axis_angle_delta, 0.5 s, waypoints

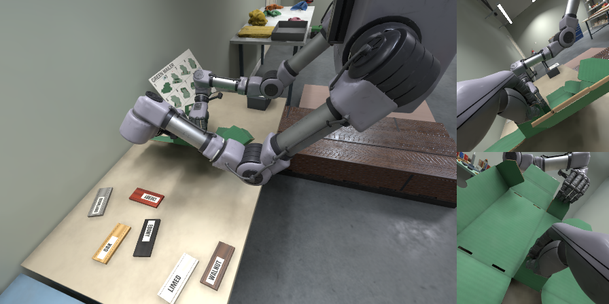R 549 -88 92, -10 32 -94, -4 95 32, 0, tips 15 40 124, 21 53 125, 5 51 126, -11 51 123, -29 53 108. L 535 92 241, -8 -36 -93, 1 93 -36, 0, tips 15 -41 124, 21 -54 125, 5 -53 126, -11 -53 123, -30 -56 109. Base. Camera 199 642 714, 23 -69 -68, -97 -25 -7

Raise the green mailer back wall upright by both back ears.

right position: 0.3 -0.3 -1.0; rotation: -0.92 0.38 -0.08 12.5; thumb: 0.6 3.4 -1.9; index: -0.1 -1.5 -0.7; middle: 0.0 -1.2 -0.7; ring: 0.1 -1.2 -0.7; little: -0.1 -0.2 0.0
left position: 1.9 4.6 -12.0; rotation: 0.92 0.38 -0.06 14.6; thumb: 0.6 -3.5 -1.9; index: -0.1 1.8 -0.9; middle: 0.0 1.6 -1.0; ring: 0.1 0.9 -0.4; little: -0.1 0.1 0.0
base: 0.0 0.0 0.0
